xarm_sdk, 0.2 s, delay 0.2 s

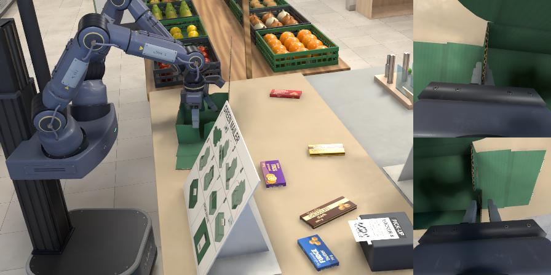R 529 -134 88, -5 0 -100, 7 -100 0, 24. L 560 125 18, 48 3 -88, 7 -100 1, 3. Base. Camera 797 -1678 859, -13 87 -47, 99 11 -9
right.set_servo_cartesian([528.5, -134.1, 87.7, 180.0, 3.1, 4.0])
right.set_gripper_position(186)
left.set_servo_cartesian([560.4, 124.9, 18.3, 179.7, -28.6, 4.2])
left.set_gripper_position(23)
base.move(0.0, 0.0, 0.0)

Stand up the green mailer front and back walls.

right.set_servo_cartesian([543.7, -224.2, 106.4, 179.9, 0.1, 4.0])
right.set_gripper_position(139)
left.set_servo_cartesian([562.8, 127.3, 8.6, 180.0, -29.7, 4.3])
left.set_gripper_position(41)
